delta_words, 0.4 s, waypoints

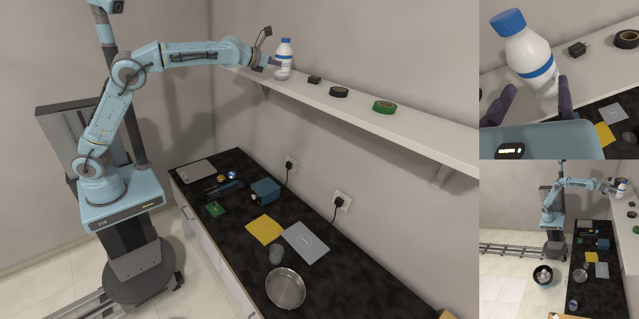R 146 196 889, 91 24 35, 35 1 -93, 72. Camera 919, 1 59 81, 100 -2 0

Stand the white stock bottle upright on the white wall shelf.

R left 44 up 2 near 17 tipaway 0
